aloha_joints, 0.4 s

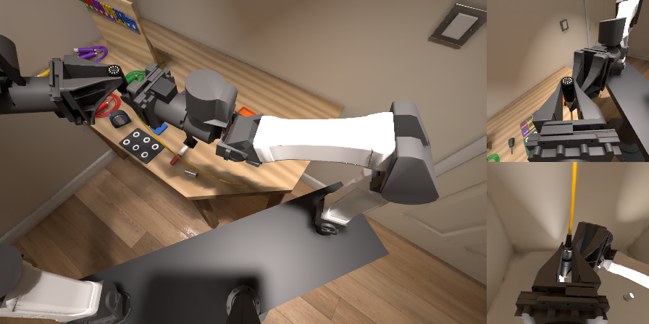R joints 53 -4 114 -32 98 -4, 386 81 402, 70 69 20, -69 72 -5, 17. L joints 8 10 68 75 16 107, 378 81 460, 0 -97 -25, -98 5 -17, 22. Camera 16 -23 689, 46 -17 -87, -35 -94 0
[0.133, 0.182, 1.191, 1.305, 0.285, 1.870, 0.29, 0.917, -0.061, 1.983, -0.557, 1.708, -0.078, 0.23]

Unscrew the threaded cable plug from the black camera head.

[0.137, 0.182, 1.191, 1.314, 0.287, 1.870, 0.16, 1.169, 0.165, 1.771, -0.706, 2.569, -0.204, 0.17]
